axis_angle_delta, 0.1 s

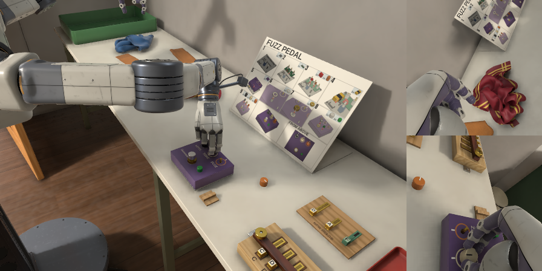R 524 -384 67, -2 -1 -100, -55 -84 2, 13, tips 15 32 124, 24 58 125, 6 61 125, -10 43 56, -22 41 51. L 583 179 326, 0 -1 -100, -70 71 -1, 36, tips 15 -12 125, 14 -82 125, 6 -44 74, -10 -40 66, -22 -39 60. Base. Camera 73 -919 627, 49 64 -60, 80 -60 1

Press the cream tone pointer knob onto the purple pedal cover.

right position: 0.0 0.0 -0.1; gripper: 0.0; thumb: 0.2 2.2 -0.8; index: -0.2 -1.0 -0.3; middle: 0.0 -1.2 -0.6; ring: 0.0 -0.1 0.0; little: 0.0 0.0 0.0
left gripper: 3.6; thumb: 0.0 0.0 0.0; middle: -0.1 0.0 0.0; ring: 0.0 0.0 0.0; little: 0.0 0.0 0.1
base: 0.0 0.0 0.0
